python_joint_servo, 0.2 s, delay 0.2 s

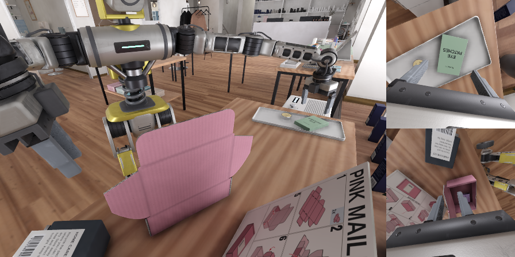R joints 91 42 -74 82 -81 99 -48, 505 -203 1046, -2 21 -98, -100 0 2, 33. L joints 71 72 -76 42 -97 78 -127, 392 694 885, 2 14 -99, 99 -12 0, 104. Torso joints 406. Base. Camera 787 -127 1231, -76 39 -52, 47 88 -3
right.servo_j([1.589, 0.736, -1.299, 1.431, -1.421, 1.729, -0.837])
right.gripper.move(0.033)
left.servo_j([1.237, 1.261, -1.333, 0.725, -1.685, 1.355, -2.220])
left.gripper.move(0.104)
torso.move(0.406)
base.move(0.000, 0.000, 0.000)

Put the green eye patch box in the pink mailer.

right.servo_j([1.592, 0.735, -1.298, 1.430, -1.420, 1.732, -0.836])
left.servo_j([1.195, 1.197, -1.466, 0.648, -1.649, 1.180, -2.180])
left.gripper.move(0.101)
torso.move(0.405)
